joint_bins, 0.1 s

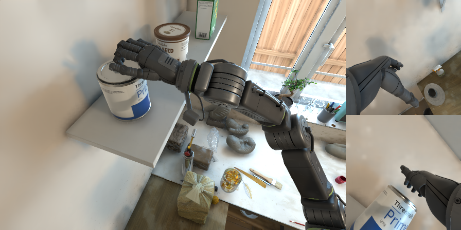R joints 139 22 -94 49 68 -45 35, 659 -167 1801, 86 0 -51, 51 7 86, 0, tips 54 81 67, 19 67 88, 4 71 93, -11 66 89, -26 58 76. L joints -20 146 53 78 120 -80 33, 505 211 1587, 0 0 -100, -100 0 0, 81, tips 13 10 103, 18 -89 104, 3 -90 105, -11 -90 102, -24 -88 86. Torso joints 933. Camera 449 90 2019, 26 -62 -74, -93 -36 -3

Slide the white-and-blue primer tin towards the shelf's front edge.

127 126 128 124 129 130 126 0 128 128 128 128 128 128 128 128 128 128 128 128 128 128 128 128 128 128 128 128 128 128 255 128 128 128 128 128 128 128 128 128 128 128 128 128 128 128 128
